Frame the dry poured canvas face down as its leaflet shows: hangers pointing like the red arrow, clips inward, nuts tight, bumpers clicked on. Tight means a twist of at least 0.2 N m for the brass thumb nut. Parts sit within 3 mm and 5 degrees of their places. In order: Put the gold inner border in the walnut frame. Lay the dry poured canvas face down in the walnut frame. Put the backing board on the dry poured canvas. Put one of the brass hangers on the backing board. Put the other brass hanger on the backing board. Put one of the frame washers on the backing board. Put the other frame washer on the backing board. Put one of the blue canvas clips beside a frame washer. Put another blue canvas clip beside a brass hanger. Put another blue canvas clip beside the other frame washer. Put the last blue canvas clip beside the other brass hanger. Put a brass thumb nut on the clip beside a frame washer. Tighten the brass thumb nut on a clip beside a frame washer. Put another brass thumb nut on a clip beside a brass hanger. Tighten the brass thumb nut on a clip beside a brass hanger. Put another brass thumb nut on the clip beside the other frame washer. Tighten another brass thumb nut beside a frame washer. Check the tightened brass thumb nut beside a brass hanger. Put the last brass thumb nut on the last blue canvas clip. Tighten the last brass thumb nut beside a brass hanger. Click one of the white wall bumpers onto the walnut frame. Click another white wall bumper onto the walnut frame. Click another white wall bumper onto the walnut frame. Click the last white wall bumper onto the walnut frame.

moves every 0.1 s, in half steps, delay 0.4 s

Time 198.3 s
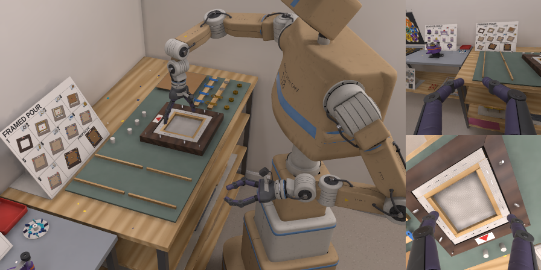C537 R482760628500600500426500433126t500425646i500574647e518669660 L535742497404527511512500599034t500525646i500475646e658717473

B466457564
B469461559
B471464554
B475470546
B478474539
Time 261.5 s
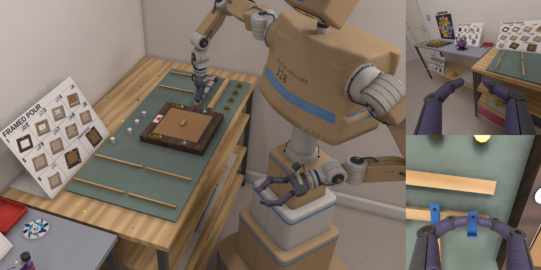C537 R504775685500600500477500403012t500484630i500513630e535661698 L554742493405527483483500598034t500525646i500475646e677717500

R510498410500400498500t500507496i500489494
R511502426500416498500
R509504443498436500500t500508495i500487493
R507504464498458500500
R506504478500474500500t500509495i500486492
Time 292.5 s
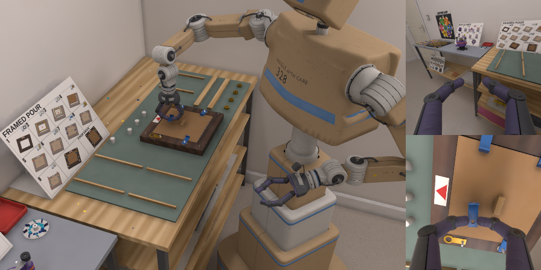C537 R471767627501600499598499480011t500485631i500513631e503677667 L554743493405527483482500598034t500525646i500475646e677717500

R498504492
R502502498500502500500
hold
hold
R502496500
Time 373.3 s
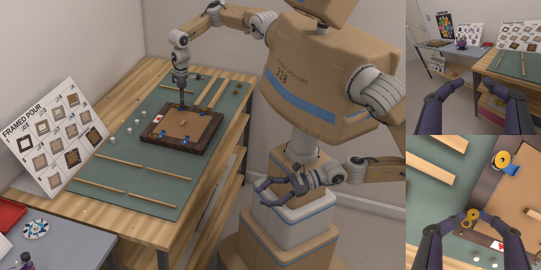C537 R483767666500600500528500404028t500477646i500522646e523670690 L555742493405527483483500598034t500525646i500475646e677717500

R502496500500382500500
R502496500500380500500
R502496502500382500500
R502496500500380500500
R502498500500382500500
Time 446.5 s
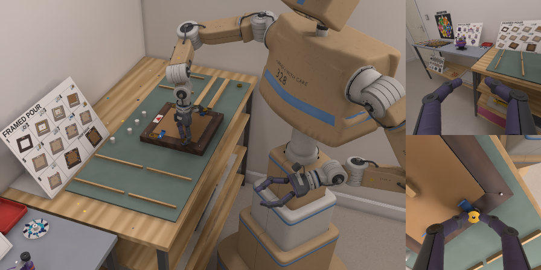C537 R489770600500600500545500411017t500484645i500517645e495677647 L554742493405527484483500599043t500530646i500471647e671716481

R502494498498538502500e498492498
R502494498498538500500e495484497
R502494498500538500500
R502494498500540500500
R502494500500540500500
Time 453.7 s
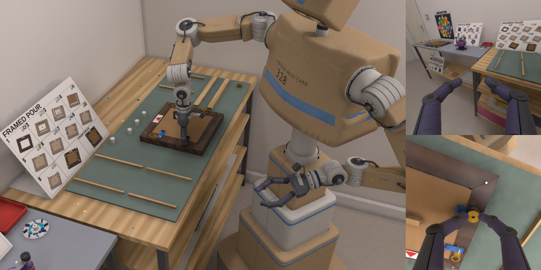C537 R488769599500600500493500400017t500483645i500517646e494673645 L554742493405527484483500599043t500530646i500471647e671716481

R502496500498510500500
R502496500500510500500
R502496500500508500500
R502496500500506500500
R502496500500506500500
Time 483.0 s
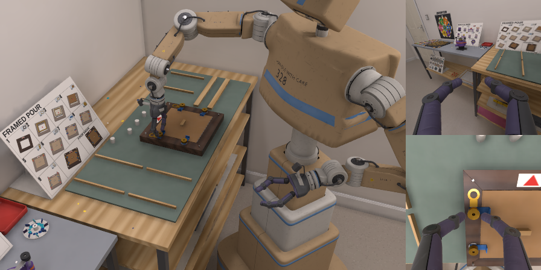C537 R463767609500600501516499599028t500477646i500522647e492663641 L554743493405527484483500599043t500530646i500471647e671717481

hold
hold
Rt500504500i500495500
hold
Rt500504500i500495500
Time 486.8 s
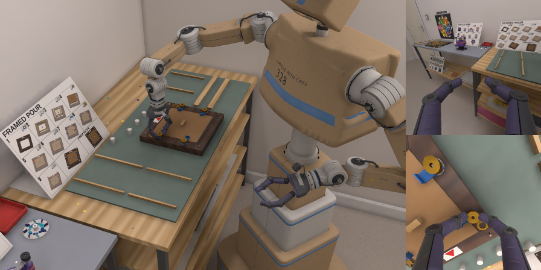C537 R462769609500600500406500466018t500482645i500516646e495680644 L554743493405527484483500599043t500530646i500471647e671717481

R502494500t500499500i500501500
R504484499500488502500t500497500i500503500
R502478500498462500500e495478505
R502484502500426500500e492472502
R502492502500396500500i500502500
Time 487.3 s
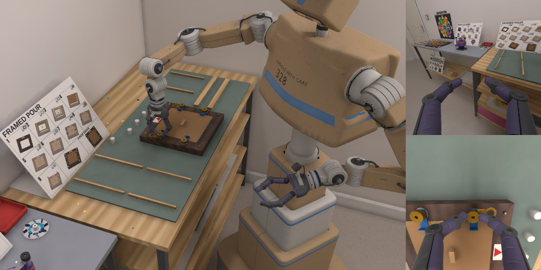C537 R462769609501600501409500542019t500481645i500517646e496682644 L554742493405527484483500599043t500530646i500471647e671717481

R502496500500386498500t500499500i500502500
R502498500502382498500i500502500
R504498499500382500500
R504496501500384500500
R502496502500384500500e494480493
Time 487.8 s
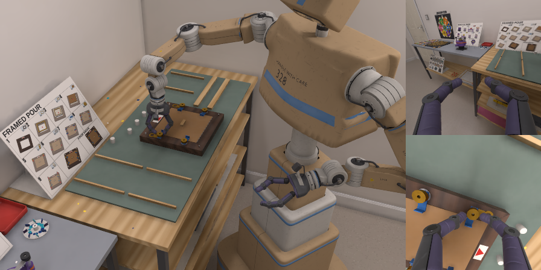C537 R462767609500600500401500483025t500478645i500520646e494677645 L554743493405527484483500599043t500530646i500471647e671717481

R502498500500380500500
R502496500500382500500
R504496499502382498500
R504496501502380500500
R502498500500380500500
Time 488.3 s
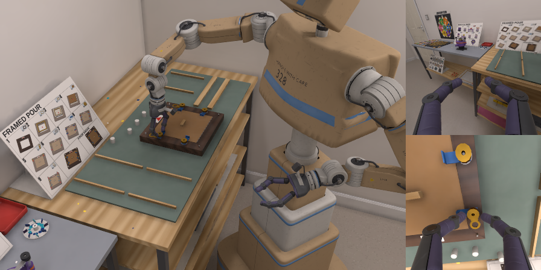C537 R462767609500600500469500405027t500478646i500522646e494672644 L555742493405527484483500599043t500530646i500471647e671716481

R502496502500382500500
R502496500500382500500
R502496500500380500500
R502498502502382498500
R502496502500380500500
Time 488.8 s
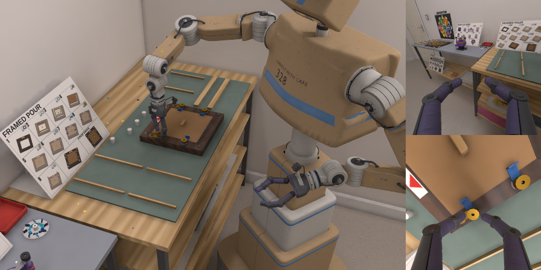C537 R463767609500600500562500421027t500478646i500522646e493670644 L554742493405527484483500599043t500530646i500471647e671716481

R502496502500382500500e496480489
R502496500500384500500
R502496500500384500500e499494494
R502496502500384500500
R502498502500384500500e497502496
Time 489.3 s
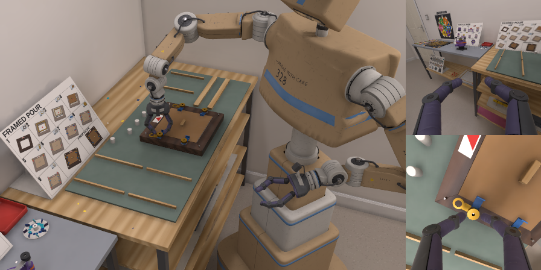C537 R463767609500600500595500531027t500478646i500522646e492665642 L554743493405527484483500599043t500530646i500471647e671716481

R502500500500384500500e497508496
R502506502500388500500
R502510502500418500500e499510494
R502510500500448500500e499516494
R502506502500476500500
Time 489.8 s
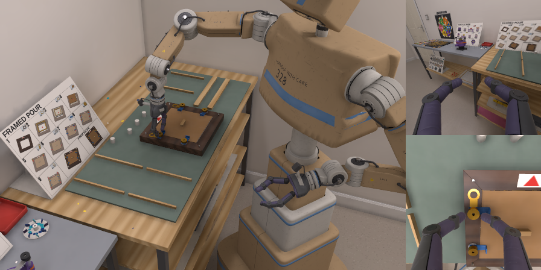C537 R463767609500600500517500599027t500478646i500522646e492664641 L554742493405527484483500599043t500530646i500471647e671717481

hold
hold
R502496500500502500500
R502496500500512500500
R502498500500520500500
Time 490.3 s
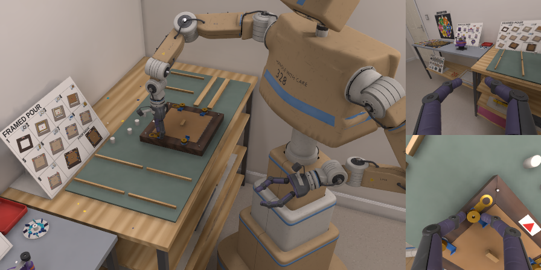C537 R463769609500600500463500593027t500478646i500522646e492665640 L554742493405527484483500599043t500530646i500471647e671717481

R502498500500524500500
R502496500500524500500t500504500i500496500
R502496502500516500500
R502498502
Rt500499500i500501500
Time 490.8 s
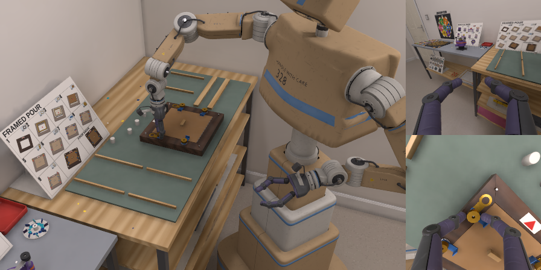C537 R463769609500600500471500596027t500478646i500522646e492666640 L554742493405527484483500599043t500530646i500471647e671717481

Rt500506498i500491497
Rt500512496i500482493
R502498502500502502500t500517493i500475489
R502496500500516502500i500477490
R502496500500538500500t500516493i500477490
R502496500500572500500t500516494
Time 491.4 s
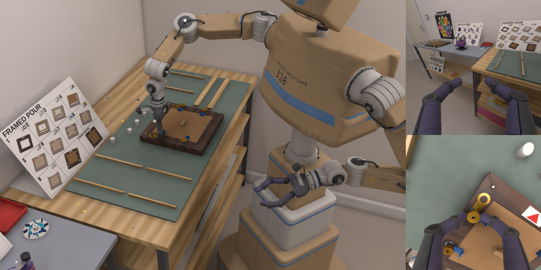C537 R462769609501600500482500598021t500481645i500518646e492666641 L554742493405527484483500599043t500530646i500471647e671717481

R502496500500604500500
R504496499500616502500
R504496499500618502500
R504496499500620502500
R504496499500622500500
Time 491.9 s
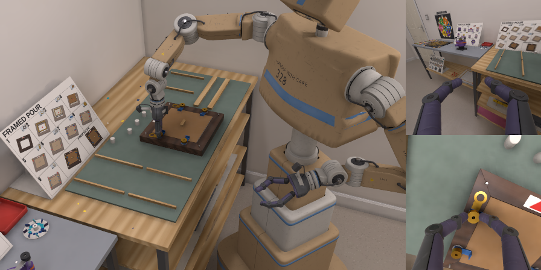C537 R462769609500600501521499598018t500482645i500517646e493669642 L554742493405527484483500599043t500530646i500471647e671717481

R504496499498622500500
R504496499500620502500
R502496498500618502500
R502496498500620500500
R502496498498622500500
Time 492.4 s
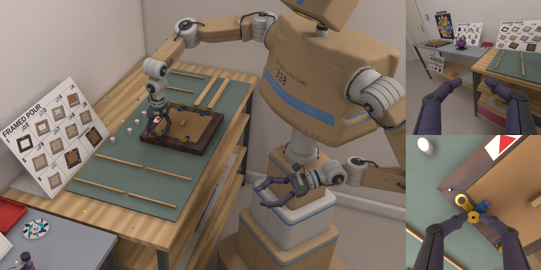C537 R462769609500600501597499525018t500482645i500517646e494674644 L554742493405527484483500599043t500530646i500471647e671717481

R502496498500622502500e501508496
R502496498500618502500
R502496498500620502500
R502496500498622500500e500504498
R500496498498620500500
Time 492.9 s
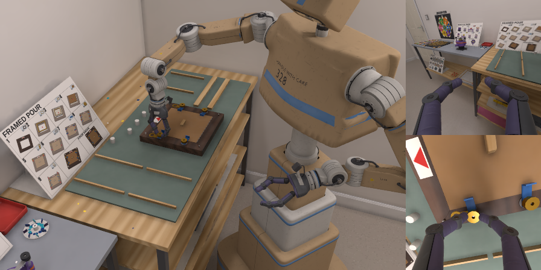C537 R463769609500600500565500424018t500482645i500517646e495678644 L554742493405527484483500599043t500530646i500471647e671717481

R500496498500618502500e499498494
R502496500500620502500
R500496500500620502500e499500496
R500496500498622502500e498496498
R500496500498620502500
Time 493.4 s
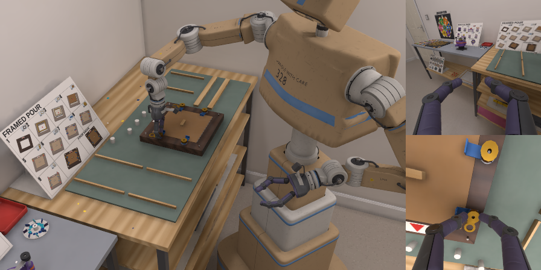C537 R463769609501600500471501404018t500482646i500517646e495679644 L554742493405527484483500599043t500530646i500471647e671717481

R502496500498620502500
R502496500500618500500e504510497
R502496502500612500500t500513495i500483493
R502496502500574502500t500504498i500494498
R502494502t500499500i500501500
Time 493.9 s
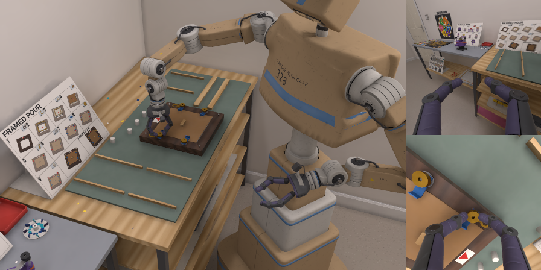C537 R463770609500600500400500495018t500482646i500517646e495681644 L554742493405527484483500599043t500530646i500471647e671717481

R502486500500490500500t500497500i500503500
R502478500500464500500
R502482500500430500500e494478499
R502492502500400500500t500498500i500502500e494478499
R502496500500386500500e491472494
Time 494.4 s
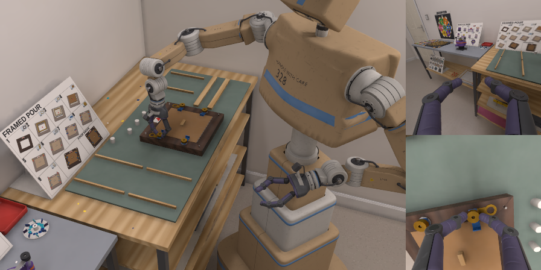C537 R462769609500600501418500557021t500481646i500518646e496682645 L554742493405527484483500599043t500530646i500471647e671717481

R504498499500380498500
R502496502500382498500
R502496502500384500500
R502496502500382500500i500501500
R504498499500382500500e494480491
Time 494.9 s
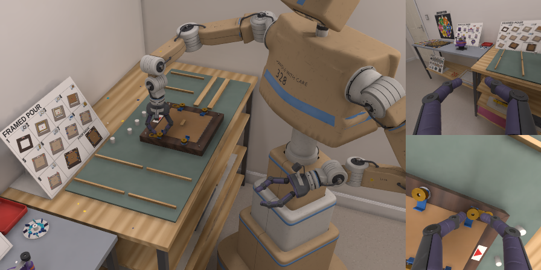C537 R462767609500600500402500479027t500477646i500521646e494675645 L554743493405527484483500599043t500530646i500471647e671717481

R504498499502380500500
R502496500502380500500
R502496500500380498500
R502496502500380498500
R504498501500380500500
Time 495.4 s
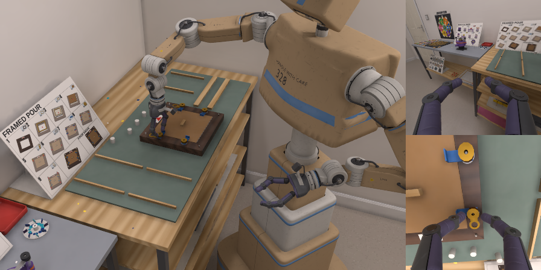C537 R462767609500600500462500407028t500477646i500522646e494672644 L554742493405527484483500599043t500530646i500471647e671717481

R502496500500382500500
R502496500500382500500
R502496500500382500500
R502498502500382500500
R502498502500382500500
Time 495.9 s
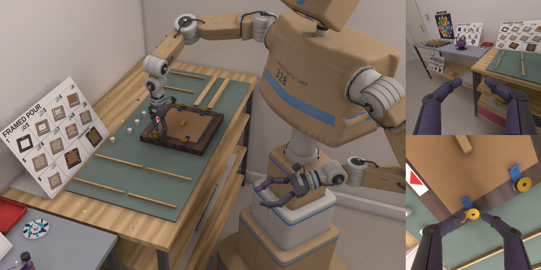C537 R463767609500600500566500425028t500477646i500522646e493668643 L554742493405527484483500599043t500530646i500471647e671717481

R502496500500384500500
R502496502500382500500e497496495
R502496502500382500500e498502498
R502498502500380500500e498506498
R502500500500382500500
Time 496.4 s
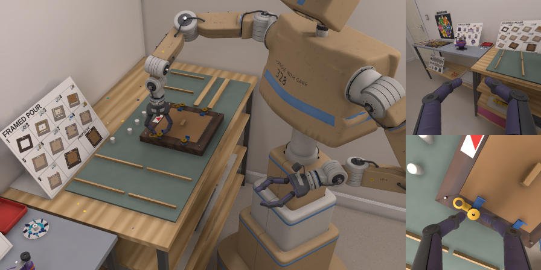C537 R462767609500600500597500523028t500477646i500522646e492664641 L554742493405527484483500599043t500530646i500471647e671717481

R502504502500388500500e497508495
R502508500500414500500
R502512502500446500500
R502508500500474500500
R502500500500492500500
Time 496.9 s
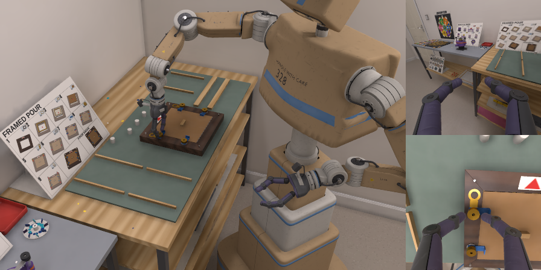C537 R462767609500600500524500597028t500477646i500522646e492663641 L554742493405527484483500599043t500530646i500471647e671717481

hold
hold
Rt500504500i500496500
hold
Rt500504500
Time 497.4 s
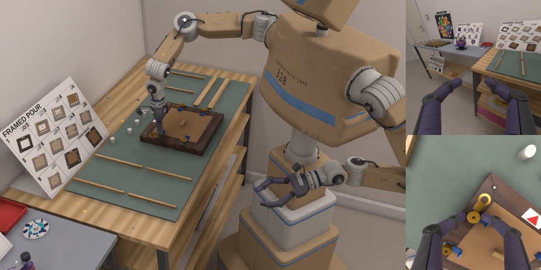C537 R462769609500600501478500598028t500477646i500522646e492665639 L554742493405527484483500599043t500530646i500471647e671716481

Rt500504500i500496500
Rt500502499i500497499
Rt500509497i500487496
Rt500515494i500478491
Rt500517493i500476489
R502496502500502500500t500517493i500476489
R502496502500516500500t500517493
R502496500500538500500
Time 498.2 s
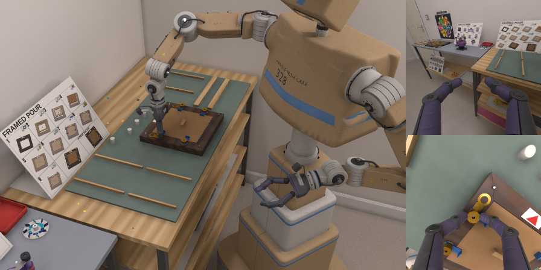C537 R462769609500600500478500598019t500482646i500518646e492665640 L554742493405527484483500599043t500530646i500471647e671716481

R502496500500572502500
R504496499500602502500
R504496499500616500500
R502496500500620500500
R504496499500618502500
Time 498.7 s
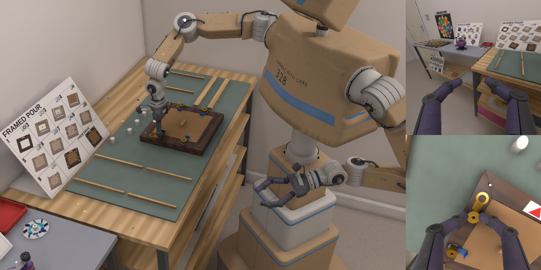C537 R462769609500600501507499600018t500482646i500517646e492666640 L554742493405527484483500599043t500530646i500471647e671716481

R504496499500618502500
R504496499500620502500
R504496499500620500500
R504496497498618500500
R502496498500618502500
